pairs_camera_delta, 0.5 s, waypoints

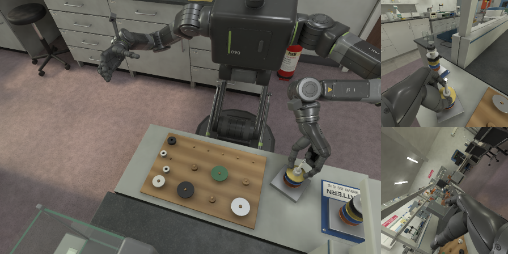R -227 -207 776, 63 48 -61, -76 52 -39, 96, tips 15 -12 123, 21 106 124, 4 106 125, -13 107 122, -28 104 102. L 310 120 674, -34 84 42, -70 -52 48, 17, tips 16 -24 124, 15 -69 125, 7 -44 68, -10 -41 60, -22 -40 55. Base. Camera 1513, -5 -62 -78

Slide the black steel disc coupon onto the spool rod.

R: position x=+0 y=+0 z=+0 | L: position x=-18 y=-46 z=-59 rotation rx=-0.1 ry=+0.6 rz=+0.8 grip=+25 thumb thumb_x=+0 thumb_y=+17 thumb_z=+0 index index_x=+0 index_y=-17 index_z=+0 middle middle_x=-1 middle_y=+1 middle_z=+6 ring ring_x=+0 ring_y=+1 ring_z=+6 little little_x=+0 little_y=+0 little_z=+4 | base forward=+0 left=+0 turn_left=+0.0
